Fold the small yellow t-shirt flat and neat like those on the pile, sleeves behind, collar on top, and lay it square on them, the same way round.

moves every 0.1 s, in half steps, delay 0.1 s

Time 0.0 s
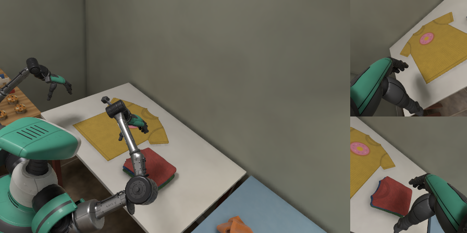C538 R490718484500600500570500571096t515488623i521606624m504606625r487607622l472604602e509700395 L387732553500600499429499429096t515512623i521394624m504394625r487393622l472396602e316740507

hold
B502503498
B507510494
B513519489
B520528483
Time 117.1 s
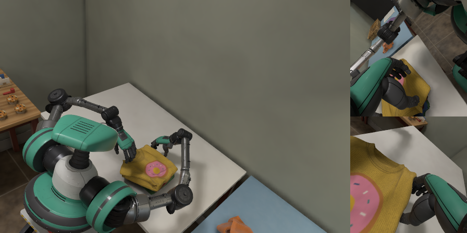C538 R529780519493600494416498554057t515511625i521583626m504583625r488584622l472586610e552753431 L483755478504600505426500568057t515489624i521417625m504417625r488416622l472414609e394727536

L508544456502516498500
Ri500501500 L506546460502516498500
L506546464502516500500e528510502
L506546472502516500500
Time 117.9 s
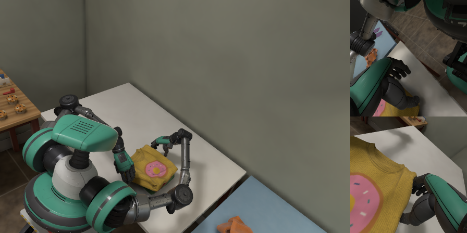C538 R529780519493600494416498554057t515511625i521583625m504583625r488584622l472586610e552753431 L485775465506600506442499582057t515489624i521417625m504417625r488416622l472414609e406734537

L502546498
L502534500
L500516500e500500500
hold
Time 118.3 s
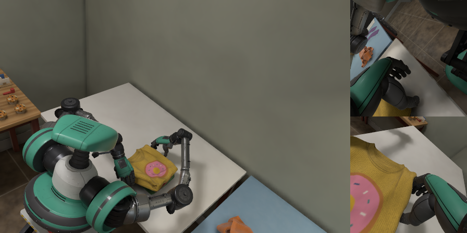C538 R529780519493600494416498554057t515511625i521583625m504583625r488584622l472586610e552753431 L486784465506600506443498582057t515489624i521417625m504417625r488416622l472414609e407739537

hold
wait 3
L498498500
hold
hold
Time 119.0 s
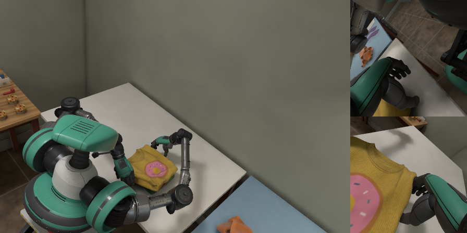C538 R529780519493600494416498554057t515511625i521583625m504583625r488584622l472586610e552753431 L486784465506600506443498582057t515489624i521417625m504417625r488416622l472414609e406738537

hold
L506500506
L510498514500502500500
L510498516500504500500
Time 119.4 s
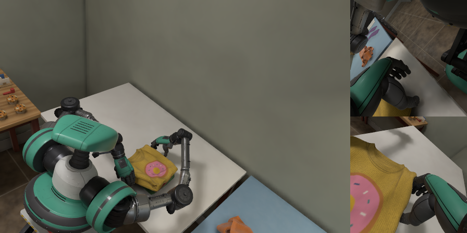C538 R529780519493600494416498554057t515511625i521583625m504583625r488584622l472586610e552753431 L486784466506600506443498582057t515489624i521417625m504417625r488416622l472414609e406738537

L510498514
L512498514502502500500
L510498514502504500500
Ri500500501 L510496514500504500500
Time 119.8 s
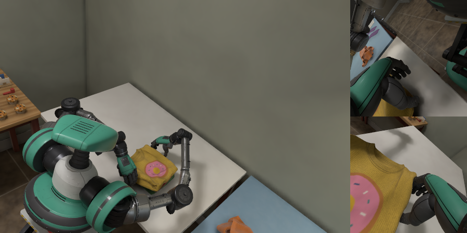C538 R529780519493600494416498554057t515511625i521583625m504583625r488584622l472586610e552753431 L489783469506600506445498583057t515489624i521417625m504417625r488416622l472414609e407739537

L510494514500504500500
L508492514500504500500
L508492514500504500500t499500500
L508494514502506500500
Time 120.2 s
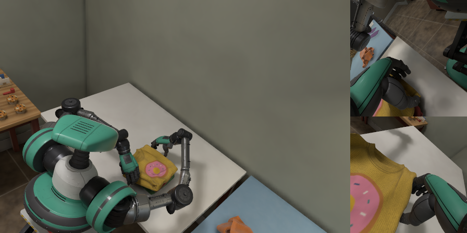C538 R529780519493600494416498554057t515511625i521583626m504583625r488584622l472586610e552753431 L491782472506600506448498585057t516489624i521417625m504417625r488416622l472414609e407739537

Ri500500499 L508494514502506500500
L510494514500504500500t496501500
L510496516500504500500t495502500
L510500516502506500500t494503500
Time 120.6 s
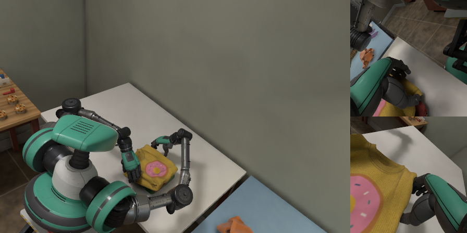C538 R529780519493600494416498554057t515511625i520582625m504583625r488584622l472586610e552753431 L493781474506600506450498587055t519487624i521417625m504417625r488416622l472414609e408739537

Ri501501500 L510500516t493504500
L508500512500504500500t495503500
R500500498 L506498512500506500500
Ri502501500
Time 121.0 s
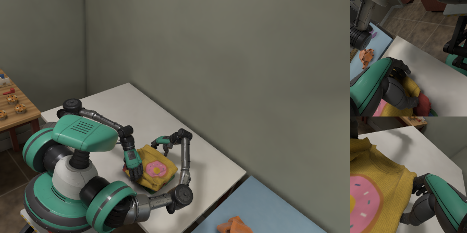C538 R529780519493600494416498554057t515511625i520582625m504583625r488584622l472586610e552753431 L494781477506600506454497589058t512490624i521417625m504417625r488416622l472414609e409740537

L502498502t501500500i500501500r499502499l500501500
Lt503494500i500504500m500502500r500506500l500506500
Lt503488499i500507500m500503500r500506500
Lt502485499i500508500m500505500r500505500l500505500
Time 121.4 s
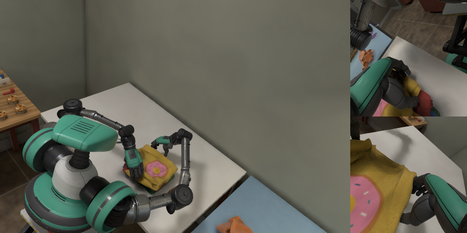C538 R529780519493600494416498554057t515511625i521583625m504583625r488584622l472586610e552753431 L495780478506600506455497589054t514488624i521419625m504418625r488419622l473419610e410740537

Ri501500501 Lt501491499m500505500r500506500l500504500
Li500504500m500505500r500507500l500506500
Li500503500m500505500r500508500l500507500
Lt500501501m500504500r500506500
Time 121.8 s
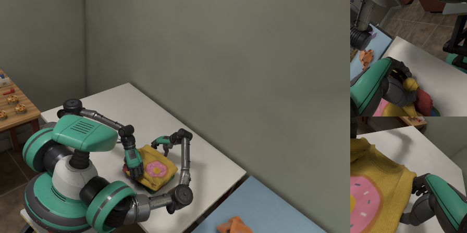C538 R529780519493600494416497554057t515511625i521583626m504583625r488584622l472586610e552753431 L495780478506600506455497589036t515477623i521427625m504423625r488426622l472425609e410740537

Lr500504500l500504500
Ri500499500 Li500501500m500503500r500503500
Li500501500r500503500l500503500
Li500501500m500503500r500503500
R502500502 L498500498i500501500l500502500
R510500510i501499499 L494500496500498500500
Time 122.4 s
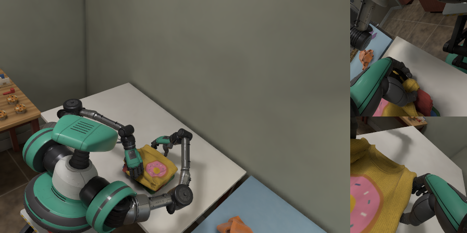C538 R529780519493600494416497554057t515511625i521583626m504583625r488584622l472586610e552753431 L495780478506600506455497589035t515478624i521429625m504427626r488433622l472431610e410740537

R518500518 L492498492500496500500i500501500m500502500r500502500l500501500
R520498524 L490498488e496490500
R522496526i499501500 L490498486500496500500i500501500l500501500
R522494524 L488496484t500499500m500501500
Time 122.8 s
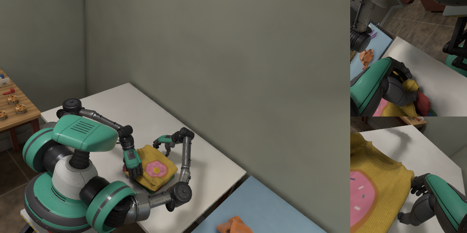C538 R532780521493600494416498554057t515511625i522582625m504583625r488584622l472586610e551752434 L494780477506600506453497588033t515478625i521430625m504429625r488434622l472432610e409739537

R520492520 L486498482498496500500l500501500
R520488516502502498500 L486498484498494500500i500501500m500501500r500501500
R520486512 L486498484500494500500l500501500
R522480508502502498500 L488498484500494500500t500499500m500501500
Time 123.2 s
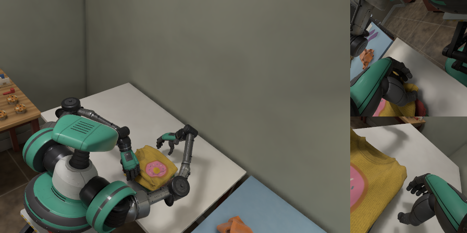C538 R537779527493600494416498554057t515511625i521583625m504583625r488584622l472586610e548749439 L491780473506600506450498587031t515477625i521431625m504430625r488435622l472433610e407739537

R524474504502502498500 L488500482500494500500r500501500l500501500
R524470500502502498500 L488502482500494500500t500503500i500494500m500495500r500490500l500490500
R522468496502502498500e506476498 L490500486500494498500t500509500i500489500m500489500r500486500l500487500
R520470492500502498500 L490500486498496498500t500512500i500487500m500487500l500483500
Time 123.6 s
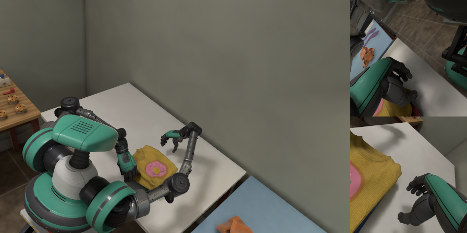C538 R542774528495600496417498556057t515511625i521583625m504583625r488584622l472586610e547746441 L488780470506600507446497584032t515477625i521430625m504430625r488434622l472432610e406738537

R520470490500502498500 L490500488498496500500r500489499
R516472490 L492502490500496500500l500494499
R510478492502502498500 L494500494
R504490496 L498500496500498500500
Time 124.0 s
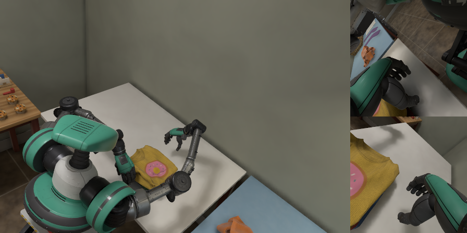C538 R546767526496600496418499557057t515511625i521583625m504583625r488584622l472586610e548742440 L486780468506600506443498582056t515489625i521418625m504417626r488418621l472415610e405738537

R502498498500500500500
R500500500 L500500500
hold
L500502500500504500500e500494500
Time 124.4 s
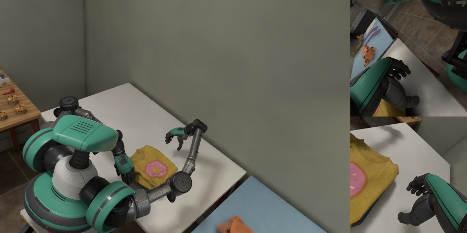C538 R547766525496600496418499557057t515511625i521583625m504583625r488584622l472586610e549741439 L486780467506600506442498582057t515489625i521417625m504417625r488417621l472414609e405738537

L502508498500514500500
L504512498502522502500
L504514500502524502500
L504514500502524502500
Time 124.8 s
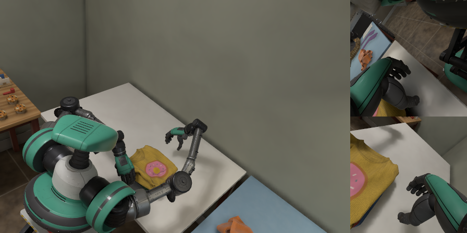C538 R547766525496600496418499557057t515511625i521583625m504583625r488584622l472586610e549741439 L486782467506600506450498587057t515489625i521417625m504417625r488417621l472414609e407738537

L504514500502522502500
L504514498502522502500
L504514498502522500500
L504512502502520500500
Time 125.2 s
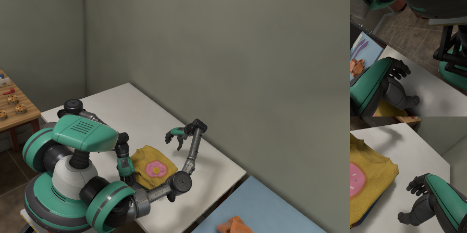C538 R547766525496600496418499557057t515511625i521583625m504583625r488584622l472586610e549741440 L487785467506600506466496594057t515489625i521417625m504417625r488417621l472414609e411741537

L504506510
L506502514
L506500516
L506500516
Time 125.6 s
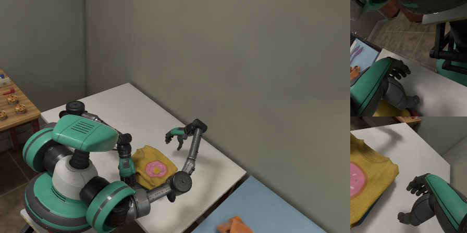C538 R547766525496600496418499557057t515511625i521583625m504583625r488584622l472586610e549741440 L488787469506600506474495597057t515489625i521417625m504417625r488417621l472414609e413743536

L504500514
L500500512
L498498512
L498498514
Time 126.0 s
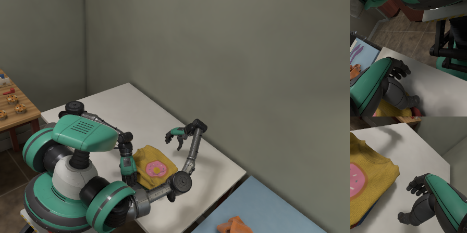C538 R547766525496600496418499557057t515511625i521583625m504583625r488584622l472586610e549741439 L489787472506600506474495596057t516489625i521417625m504417625r488417621l472414609e412743536

L498500514t499501500
L498500512
L498500512
L498498512
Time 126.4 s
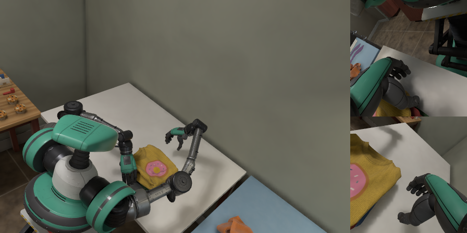C538 R547766525496600496418499557057t515511625i521583625m504583625r488584622l472586610e549741439 L489787474506600506474495596057t515489625i521417625m504417625r488417621l472414609e410743537

L498498512
L500500510
hold
hold
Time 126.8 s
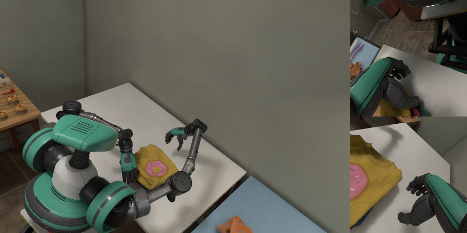C538 R547766525496600496418499557057t515511625i521583625m504583625r488584622l472586610e549741439 L489787477506600506474496596057t515490625i521417625m504417625r488417621l472414609e408744537

hold
Lt499500499
hold
hold
Lt499500500
hold
hold
hold
hold
hold
Lt499501501
hold
hold
hold
hold
hold
Lt500500499
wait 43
R502494490 L486490486e492488502
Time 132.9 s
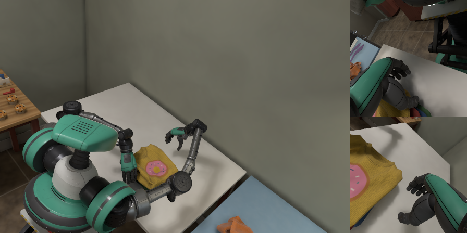C538 R547766525496600496418499557057t515511625i521583625m504583625r488584622l472586610e549741439 L489787477506600506474495596057t515489624i521417625m504417625r488417621l472414609e408744537

R506488482500502500500 L474480472e488482502
R508482476 L476472476500496500500
R510480474500502500500 L486468488498490500500
R510480472500504498500 L494462498498486502500
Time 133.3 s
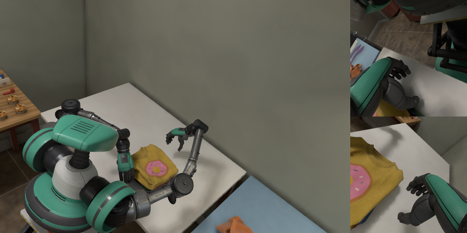C538 R548764522496600496418499558057t515511625i521583625m504583625r488584622l472586610e551741437 L485783473507600507473495596057t515489624i521417625m504417625r488417621l472414609e406741537

R512480470 L496458504498482502500
R512476466500504500500 L496452506496480500500
R512474464502504500500 L492450508496478500500
R512474462 L490446510496478500500e474470498
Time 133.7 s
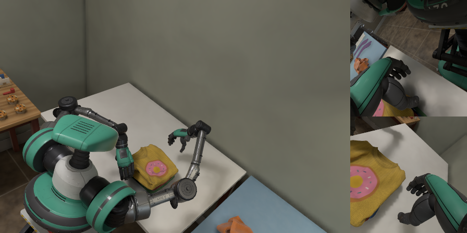C538 R550760516497600497420499560057t515511625i521583625m504583625r488584622l472586610e554741430 L484775474505600505461497592057t515489624i521417625m504417625r488417621l472414609e403737537

R514474462500502500500 L490446512498476500500
R514470462500504500500 L490446514498474502500
R514470460500504500500 L490448514496476502500
R514472458500504498500 L490450518496476500500
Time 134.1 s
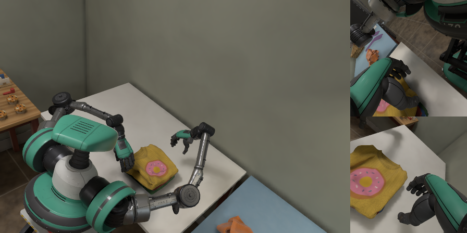C538 R553754508497600498421499562057t515511625i521583625m504583625r488584622l472586610e557741423 L482763476504600504445499584057t515489624i521417625m504417625r488417621l472414609e397731537

R516470458500504498500 L492452520498474500500
R514468460500504500500e510488464 L494452524498474502500
R514470460500504500500 L496450530498476502500
R516472458500504500500 L496452534498476502500
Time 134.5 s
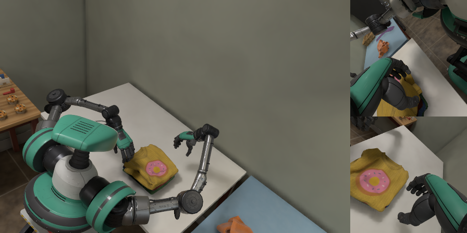C538 R556748499498600499423499564057t515511625i521583625m504583625r488584622l472586610e560739416 L480753481503600503430500572057t515489624i521417625m504417625r488417621l472414609e392727536

R516472460500504500500 L496456536500476500500e478478492
R514472460500504498500 L498458538500476500500
R512472462500504498500 L500458540498476502500
R514472464500504500500 L500462542498476502500
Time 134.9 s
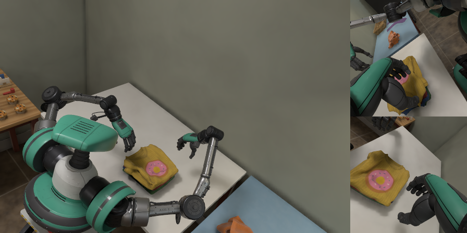C538 R559742490499600499425500566057t515511625i521583625m504583625r488584622l472586610e561737409 L480743489502600502419500558057t515489624i521417625m504417625r488417621l472414609e388723535

R514474464500504500500 L500464544498478500500
R512476466 L500468542498480500500
R510476468500502500500 L500470540500482502500
R510478472500504500500 L500472540500482502500
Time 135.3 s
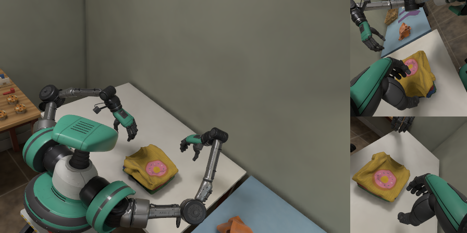C538 R561736482499600499427500568057t515511625i521583625m504583625r488584622l472586610e562736404 L480735498501600500410501544057t515489624i521417625m504417625r488417621l472414609e386721534

R510482474 L502476536500484500500
R508484476500502500500 L500480532500486500500
R508486480500502498500 L500482528500488500500
R504490488 L500488518500492500500e496490496
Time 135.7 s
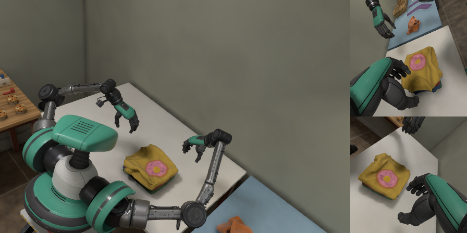C538 R563732476499600500429500570057t515511625i521583625m504583625r488584622l472586610e562735400 L480730506500600500405500533057t515489624i521417625m504417625r488417621l472414609e385720534

R500496496500500500500
hold
hold
L510508496500504500500
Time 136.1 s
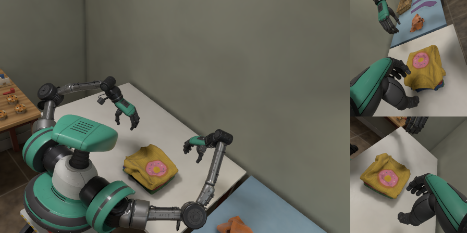C538 R564731475500600500429500570057t515511625i521583625m504583625r488584622l472586610e562734399 L480729508500600500404500529057t515489624i521417625m504417625r488417621l472414609e385718533

L518518490502508498500
L526524486502510498500
L528528486504512498500
L530534486504514498500
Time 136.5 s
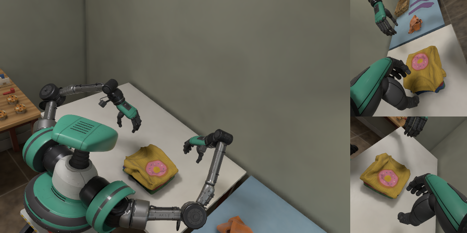C538 R564731475500600500429500570057t515511625i521583625m504583625r488584622l472586610e562734399 L484732506501600501406500534057t515489624i521417625m504417625r488417621l472414609e387719534

L532538484504516498500
L534542484504516498500
L534546484504516498500
L534550484504518496500e526516506
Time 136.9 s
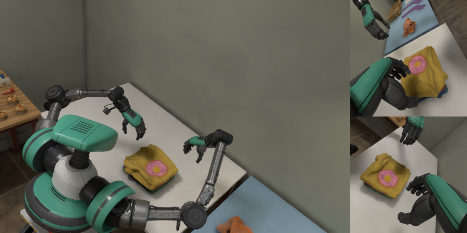C538 R564731475500600500429500570057t515511625i521583625m504583625r488584622l472586610e562734399 L491740503502600504410500544057t515489624i521417625m504417625r488417621l472414609e393722535

L532552484504518496500e524518506
Re500496494 L532554482504518498500e528518506
L530556484504518498500e530520504
L528554484504518496500
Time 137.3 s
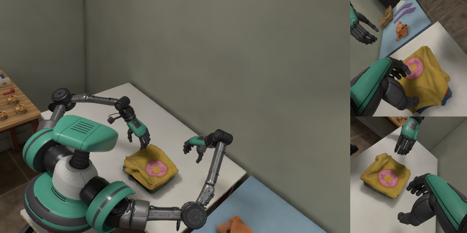C538 R564732475500600500429500570057t515511625i521583625m504583625r488584622l472586610e562734399 L498751499505600506417500556057t515489624i521417625m504417625r488417621l472414609e400726537

R500500498 L526554486504516496500
L522556488502512498500
L520554488502510498500
L518552490504508498500
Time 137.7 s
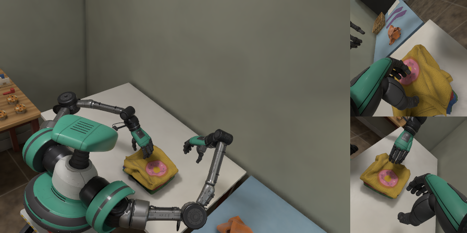C538 R564731475500600500429500570057t515511625i521583625m504583625r488584622l472586610e562733399 L504763496507599508424500565057t515489624i521417625m504417625r488417621l472414609e405731537

L516548490504508498500e516514500
L514544492502508498500
L510536492502506498500
L502524492
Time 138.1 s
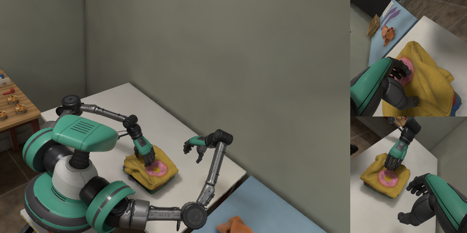C538 R564731475500600500429500570057t515511625i521583625m504583625r488584622l472586610e562734399 L507774494509599509428500570057t515489624i521417625m504417625r488417621l472414609e409735537

L494510490
L490502490
L488500488
L486500486
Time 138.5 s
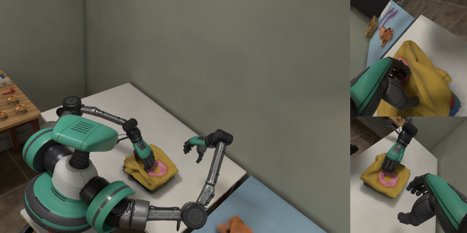C538 R564731475500600500429500570057t515511625i521583625m504583625r488584622l472586610e562733399 L507777492510599510429500571057t515489624i521417625m504417625r488417621l472414609e409736537

L486500486
L488498486
L488498488
L488500488
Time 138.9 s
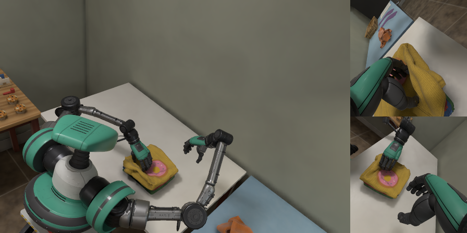C538 R564731475500600500429500570057t515511625i521583625m504583625r488584622l472586610e562734399 L504777490510599510429500571057t515489624i521417625m504417625r488417621l472414609e407736537

L488500486
L486500486
L486498486
L488498486e494492500
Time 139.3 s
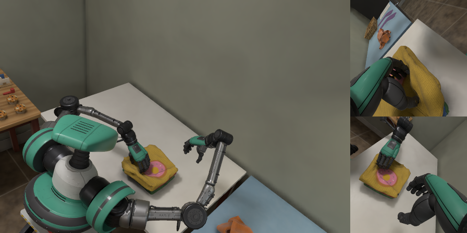C538 R564731475500600500429500570057t515511625i521583625m504583625r488584622l472586610e562734399 L501778487510599510429500571057t515489624i521417625m504417625r488417621l472414609e406736537

L488500486e494490500
L486500486
L486500486
L488498488i501500501
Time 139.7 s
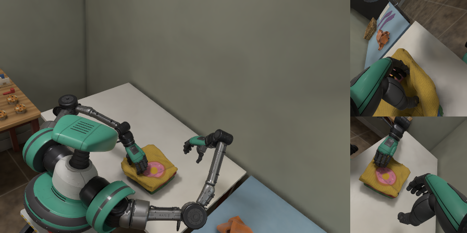C538 R564731475500600500429500570057t515511625i521583625m504583625r488584622l472586610e562734399 L498778484509599510429500570057t515489624i521417625m504417625r488417621l472414609e404735537

L490498488
L494500492
L496500496
hold
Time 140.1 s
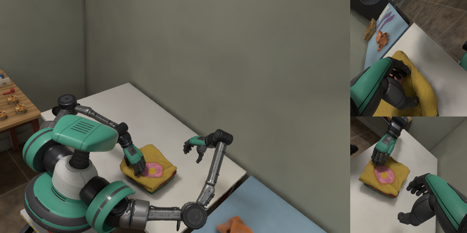C538 R564731475500600500429500570057t515511625i521583625m504583625r488584622l472586610e562734399 L496777482510599510429500570057t515489624i521417626m504417625r488417621l472414609e403735537

hold
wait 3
L504500504
L508500510
L508500512
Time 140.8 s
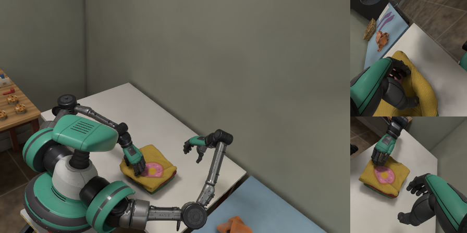C538 R564731475500600500429500570057t515511625i521583625m504583625r488584622l472586610e562734399 L497777482510599510429500570057t515489624i522417626m504417625r488417621l472414609e403735537

L508500512
L508500512
L508498512i499500499
L510498512
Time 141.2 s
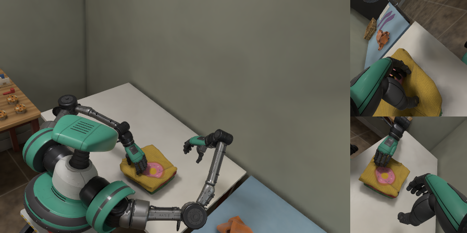C538 R564731475500600500429500570057t515511625i521583625m504583625r488584622l472586610e562734399 L498778485510599510429500571057t515489624i522417626m504417625r488417621l472414609e404735537

L510500510
L508500510
L506498510
L504488508
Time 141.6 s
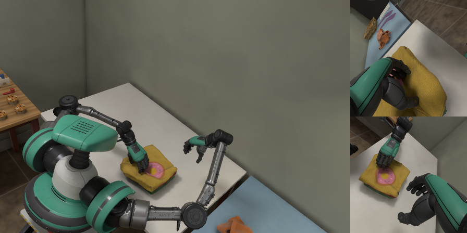C538 R564731475500600500429500570057t515511625i521583625m504583625r488584622l472586610e562734399 L501777487510599510429500571057t515489624i521417625m504417625r488417621l472414609e405736537

L500478504
L498472502
L496472502
L496472504
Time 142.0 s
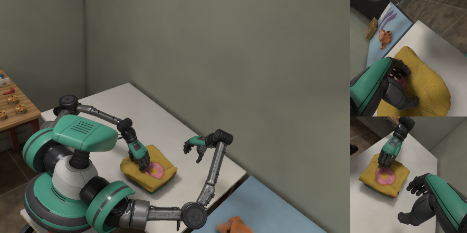C538 R564731475500600500429500570057t515511625i521583625m504583625r488584622l472586610e562734399 L501774488510599510429500571057t515489624i521417625m504417625r488417621l472414609e405735537

L496474504
L498484500e496488500
hold
hold
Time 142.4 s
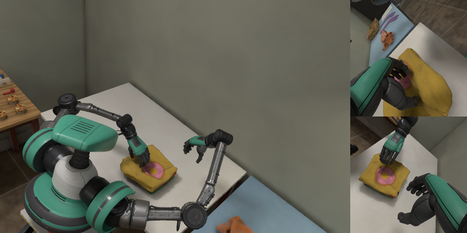C538 R564731475500600500429500570057t515511625i521583625m504583625r488584622l472586610e562734399 L500769489510599510429500571057t515489624i521417625m504417625r488417621l472414609e404732537

L500498500
R498498502 L498498502 B500499500
R496498504 L496500504 B500498500
R492500504 L494500504 B500496500
